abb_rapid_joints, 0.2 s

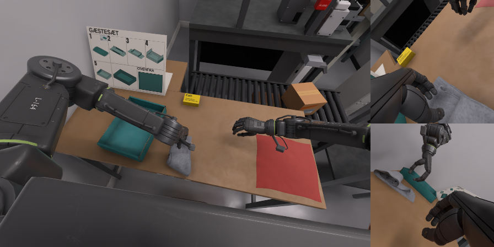R joints 79 50 -130 84 15 41 43, 455 -169 882, 6 46 -89, 13 88 47, 12, tips 12 27 104, 18 51 105, 3 51 105, -11 52 102, -23 54 91. L joints 80 31 -121 122 34 -66 97, 373 62 886, -22 4 -97, -95 23 22, 25, tips 12 -20 104, 18 -58 105, 3 -58 105, -11 -58 102, -23 -60 92. Torso joints 818. Base. Head 8 59. Camera 121 9 1472, 51 8 -86, 14 -99 0
T_ROB_R: MoveAbsJ [78.6,50.0,-130.2,83.9,15.4,41.1,42.9], vmax, fine, tool0;
T_ROB_R: g_MoveTo 11.7;
T_ROB_R: Set_thumb [12.4,27.0,104.3];
T_ROB_R: Set_index [17.6,51.4,105.2];
T_ROB_R: Set_middle [3.3,51.3,105.4];
T_ROB_R: Set_ring [-10.8,52.0,102.2];
T_ROB_R: Set_little [-23.4,54.1,91.5];
T_ROB_L: MoveAbsJ [80.0,31.5,-121.2,122.3,34.3,-65.5,97.5], vmax, fine, tool0;
T_ROB_L: g_MoveTo 24.8;
T_ROB_L: Set_thumb [12.5,-20.4,104.4];
T_ROB_L: Set_index [17.6,-57.9,105.0];
T_ROB_L: Set_middle [3.2,-57.8,105.2];
T_ROB_L: Set_ring [-10.6,-58.1,102.0];
T_ROB_L: Set_little [-23.2,-59.9,91.6];
Set_torso [817.6];
Set_base [0.0,0.0,0.0];
Set_head [8.3,58.8];

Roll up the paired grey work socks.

T_ROB_R: g_MoveTo 11.9;
T_ROB_R: Set_thumb [12.3,26.7,104.9];
T_ROB_R: Set_index [17.6,51.6,105.3];
T_ROB_R: Set_middle [3.3,51.4,105.5];
T_ROB_R: Set_ring [-10.8,51.9,102.3];
T_ROB_R: Set_little [-23.4,54.0,91.4];
T_ROB_L: MoveAbsJ [79.0,33.0,-122.7,126.7,24.1,-67.6,99.1], vmax, fine, tool0;
T_ROB_L: g_MoveTo 24.6;
T_ROB_L: Set_thumb [12.5,-20.5,104.4];
T_ROB_L: Set_index [17.6,-58.0,105.0];
T_ROB_L: Set_middle [3.2,-58.0,105.4];
T_ROB_L: Set_ring [-10.6,-57.9,102.0];
T_ROB_L: Set_little [-23.1,-59.8,91.3];
